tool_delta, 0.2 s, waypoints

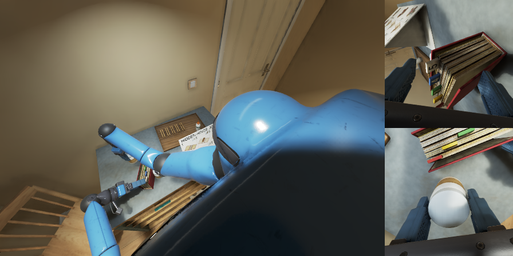R -378 698 372, 9 100 -1, -14 0 -99, 56. L -307 779 223, 65 55 52, -64 77 -2, 94. Base. Head -50 50. Camera 902, 0 77 64, 100 0 0

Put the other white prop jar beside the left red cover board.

R488531531501504487492 L500499500 B500500500
